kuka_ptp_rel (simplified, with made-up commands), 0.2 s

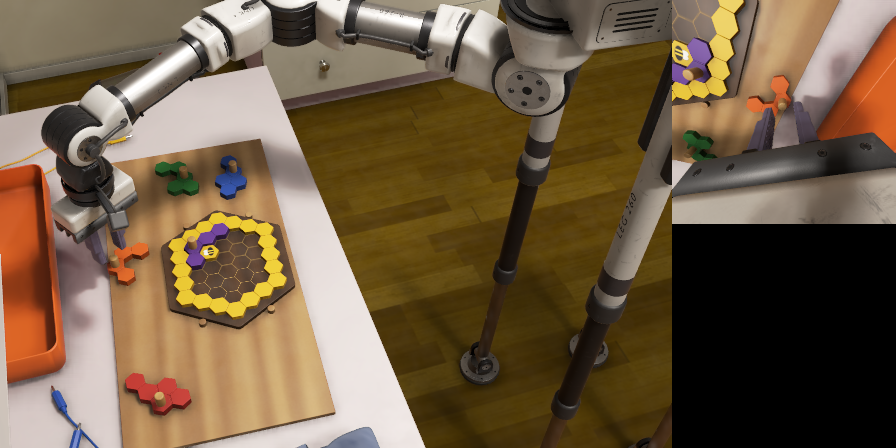R joints 36 94 -99 71 -83 82 -95, 869 -17 821, 1 0 -100, 79 62 1, 28. Torso joints 585. Base. Camera 705 844 1766, -14 -66 -74, -98 21 0

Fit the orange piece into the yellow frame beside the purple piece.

PTP_REL {A1 0.22, A2 -0.90, A3 -0.67, A4 0.25, A5 -0.65, A6 -0.96, A7 0.07}
